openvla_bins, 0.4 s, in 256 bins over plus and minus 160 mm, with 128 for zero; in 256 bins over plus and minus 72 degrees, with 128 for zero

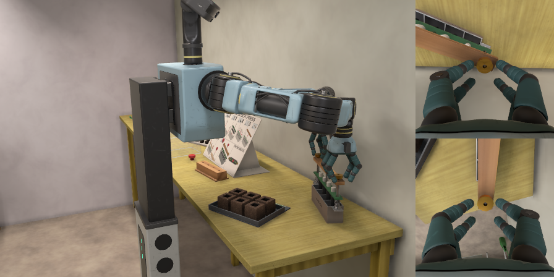R 424 121 1279, 4 97 24, 100 -5 5, 36, tips 18 -26 131, 19 26 131, -19 26 131, -19 -25 131. L 440 57 1537, 4 97 24, -35 -21 91, 36, tips 19 26 131, 19 -26 131, -19 -26 131, -19 25 131. Base. Camera 622, -4 -97 -24

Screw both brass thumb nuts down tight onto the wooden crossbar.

131 128 130 127 105 123 82 128 128 128 128 128 128 128 128 128 128 128 128 126 127 131 127 103 122 82 128 128 128 128 128 128 128 128 128 128 128 128 128 128 128
